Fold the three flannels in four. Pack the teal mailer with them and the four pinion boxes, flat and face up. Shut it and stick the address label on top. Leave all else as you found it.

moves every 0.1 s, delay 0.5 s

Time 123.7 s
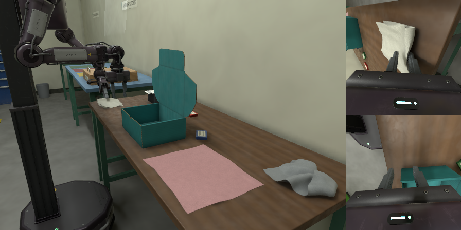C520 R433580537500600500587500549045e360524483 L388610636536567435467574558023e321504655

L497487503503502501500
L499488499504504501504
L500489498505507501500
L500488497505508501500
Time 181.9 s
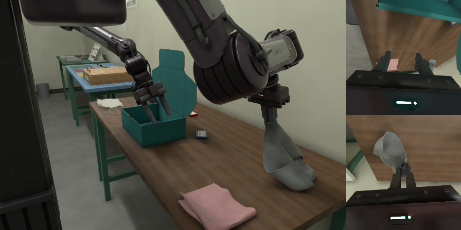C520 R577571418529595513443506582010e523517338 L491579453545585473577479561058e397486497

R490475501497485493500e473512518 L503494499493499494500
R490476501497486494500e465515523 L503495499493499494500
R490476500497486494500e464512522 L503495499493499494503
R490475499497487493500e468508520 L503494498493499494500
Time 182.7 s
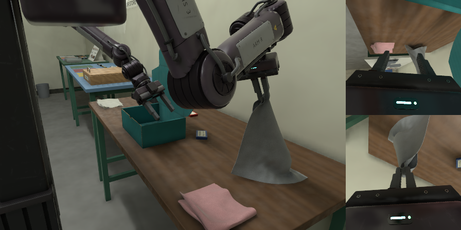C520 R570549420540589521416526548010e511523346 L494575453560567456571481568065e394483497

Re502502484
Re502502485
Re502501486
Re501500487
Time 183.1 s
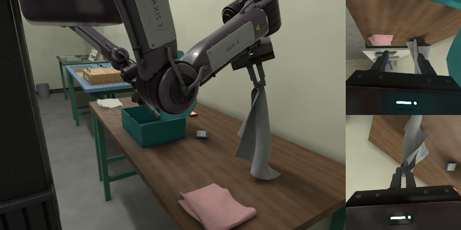C520 R566541420543587524412535532010e499526352 L496574453565558451569483570068e393484496

R499499499e501500488
R497492498499496498500e500500494 L501498499498500498500
R493482497496492495500e498500500 L502496499495499496500
R493483498497493495500e500501499 L502496499496499496500
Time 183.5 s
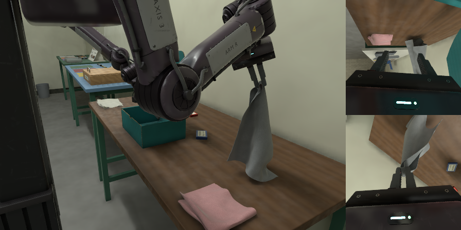C520 R567541419543587524412535532010e499527345 L496574453565558451569483570068e393484496

Re503500493 L500498499
Re505499490
R500500498500500500500e506499490
Re506499491
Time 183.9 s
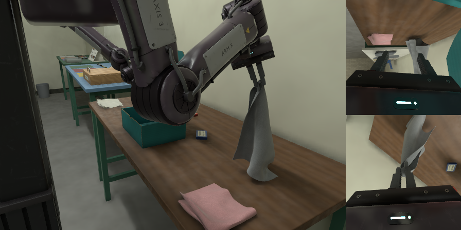C520 R566539420544586524412537529004e498528341 L496573453565557450569483571068e393484496

Re506498492
Re507498493 L499499499500500500503
R496492499499496497500 L500498499498500499500
R491481498496491494500e508498496 L501496499496500497500
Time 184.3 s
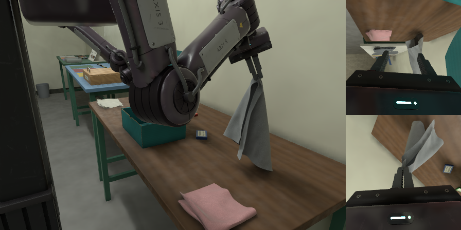C520 R564535420546585525412541523003e498528338 L496572453568552449568483572068e393484496

R492481497496492495500e509497497 L501496499496500497500
R496491498e507497498 L501498498498500498500
Re506498498
R498496498499498498500 L500499499499499499500
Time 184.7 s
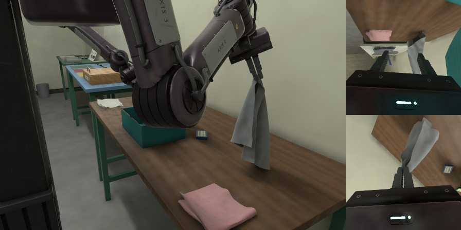C520 R564535419546585524412541522003e500527334 L496573453568553449568483572068e393484496

R493485497497493495500 L501497499497499498500
R488475497495489493500e508497500 L501496499495500496504
R486472497494488493500e510496502 L501495499495500495500
R486473497494488493500e508497504 L501496499495499496500
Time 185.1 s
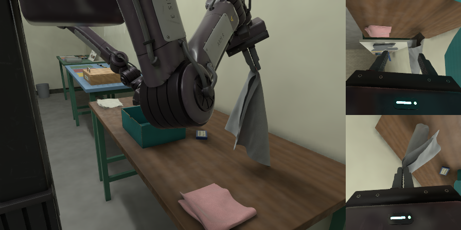C520 R561529419549584525413547512003e503526332 L497571453570547446567484573071e393485495

R488474497495488492500e505499505 L502496499495499496500
R488476497495489493500e503499507 L502496499496499497503
R488477497495490494500 L501496499497499497500
R489478497496490494500 L501497499497500497500
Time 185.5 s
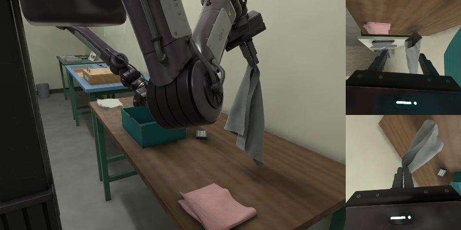C520 R559523419551582526415553501003e506525331 L498571453571543444566486574075e393486495

R490480497496491494500 L501497499497500498500
R491483497496493495500 L500497499498500498500
R493486498497494496500 L500499498
R495490498498496497500
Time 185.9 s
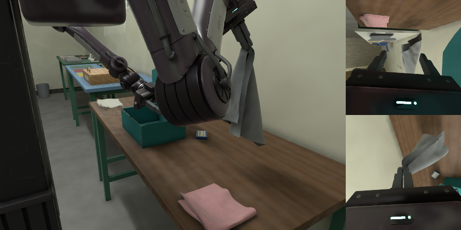C520 R553512418555578529423561482003e509524332 L498569453574534443564488576078e392488494

R497495498
R499498498500499500500
hold
hold
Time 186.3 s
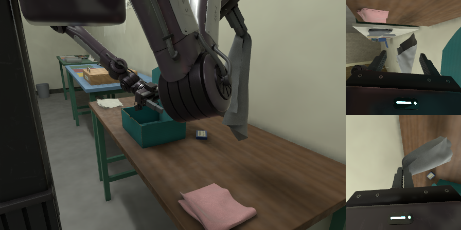C520 R549503418558575531432566467003e510524335 L499568454576529441564488576078e392489493

hold
hold
hold
hold
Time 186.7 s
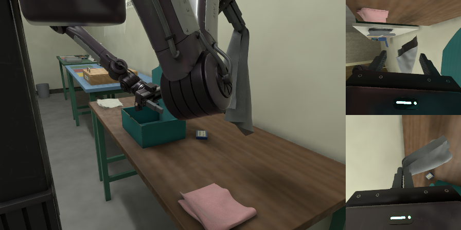C520 R547500418558574532435567463003e510524337 L499568453576529441564488576078e392490493

hold
hold
hold
hold
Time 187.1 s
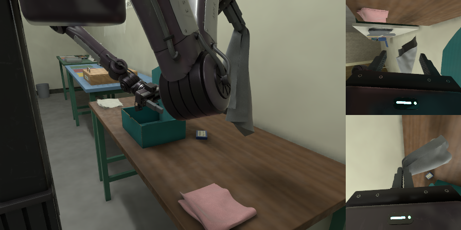C520 R547500418558575532435567463003e510524337 L499568453576529441564488576078e392490493

hold
hold
hold
hold
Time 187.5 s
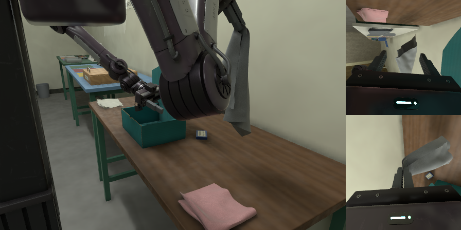C520 R547500418558575532435567463003e510524337 L499568453576529441564488576078e392490493

hold
hold
hold
hold
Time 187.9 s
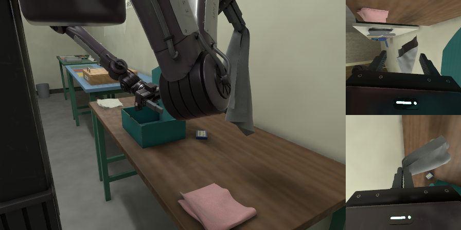C520 R547500418558575532435567463003e510524337 L499568453576529441564488576078e392490493

hold
hold
hold
hold
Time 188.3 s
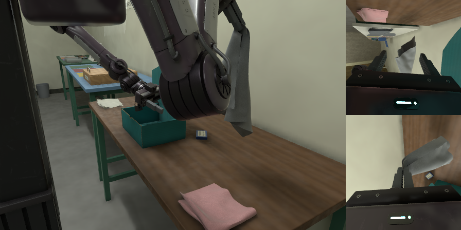C520 R547500418558575532435567463003e510524337 L499568453576529441564488576078e392490493

hold
hold
hold
hold
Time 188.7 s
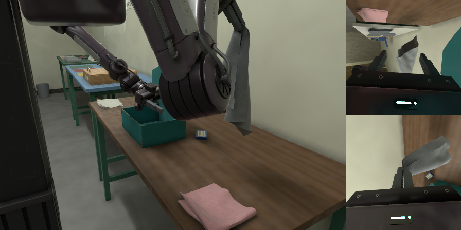C520 R547500418558575532435567463003e510524337 L499568453576529441564488576078e392490493

hold
hold
hold
hold
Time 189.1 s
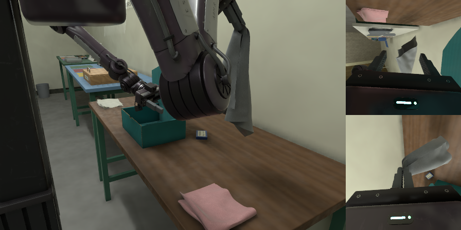C520 R547500418558575532435567463003e510524337 L499568453576529441564488576078e392490493

hold
hold
hold
hold
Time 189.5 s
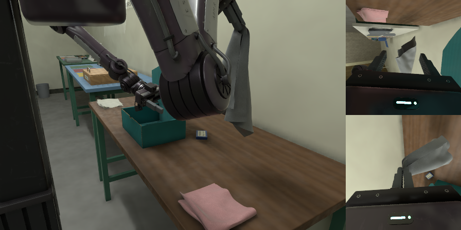C520 R547500418558575532435567463003e510524337 L499568453576529441564488576078e392490493

hold
hold
hold
hold
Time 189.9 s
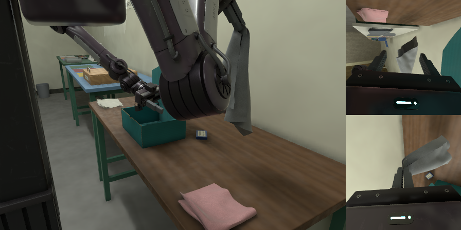C520 R547500418558575532435567463003e510524337 L499568453576529441564488576078e392490493

hold
hold
hold
hold
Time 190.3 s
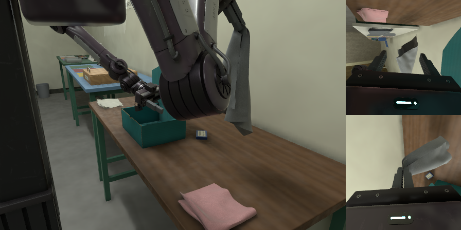C520 R547500418558575532435567463003e510524337 L499568453576529441564488576078e392490493

hold
R505501500501501500500 L500499498500499500500
R511503501502502500500 L501499497
R516505502503502500500 L502499496500499500500
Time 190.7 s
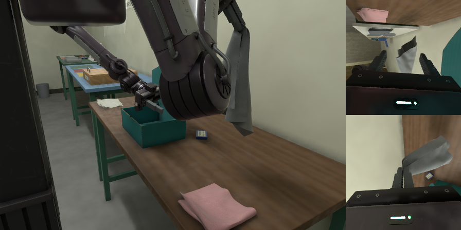C520 R547500418558575532435567463003e510524337 L499568453576529441564488576078e392490493

R519506504503502500500 L502499496499498500497
R522507504503502499500 L502499496
R523507504504503499500 L502499495500498500500
R524507504505504499500 L503499495500498500500
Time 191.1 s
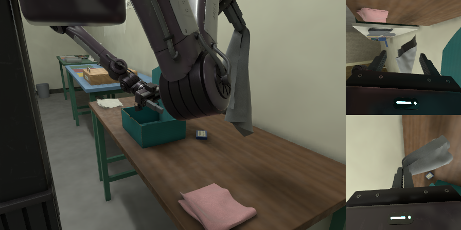C520 R548501418558574532435567464003e510524337 L499568453576529442563488577078e392490493

R524506504505503499500 L503500495500498500500
R522506504505503500500 L503500495500498500500
R519505503505504500500 L503499495500497500500
R515502501505504499500 L504499495499497500500
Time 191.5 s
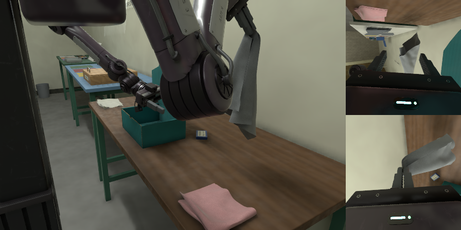C520 R557504420560573533434568469003e510524336 L500568452577528443562489578078e392491492

R511501500505504499500 L504499494499497501497
R507500499506505501500 L504499493500497501500
R505499498506506502500 L504499493500497500495
R504500497506507503500 L504499494499497500500
